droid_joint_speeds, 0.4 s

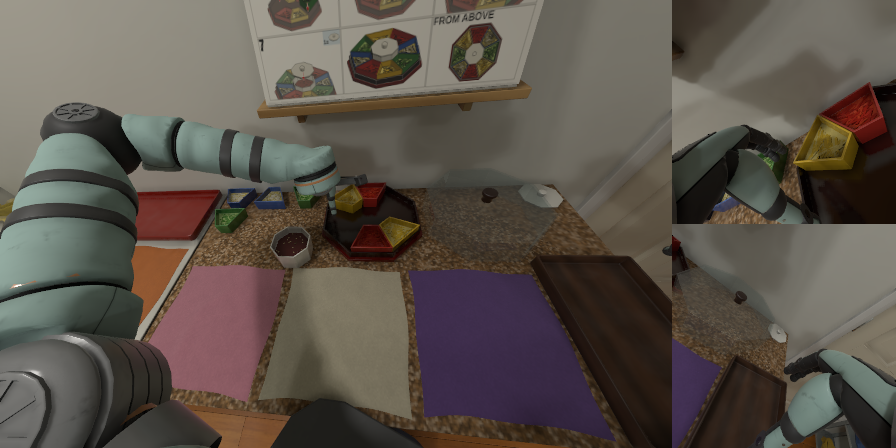R joints 68 92 -35 132 -134 94 -147, 480 -270 975, 0 0 -100, 100 0 0, 81, tips 13 -10 103, 18 89 104, 3 89 105. L joints 107 76 -99 119 -153 92 -93, 561 269 882, 10 -3 -99, -79 -61 -6, 72, tips 12 3 105, 18 -82 106, 3 -82 105. Torso joints 155. Base. Head 26 36. Camera 199 38 1263, 57 35 -74, 42 -90 -11

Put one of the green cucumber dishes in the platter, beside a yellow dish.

[0.00, 0.00, 0.00, 0.00, 0.00, 0.00, 0.00, 0.00, 0.000, 0.000, 0.000, 0.000, 0.000, 0.000, 0.000, 0.000, 0.000, -0.31, 0.46, 0.08, -0.22, 0.20, -1.03, -0.38, 0.10, 0.000, 0.000, 0.000, 0.000, 0.000, 0.000, 0.000, 0.000, 0.000, 0.000, 0.000, 0.000, 0.000, 0.00, 0.00]
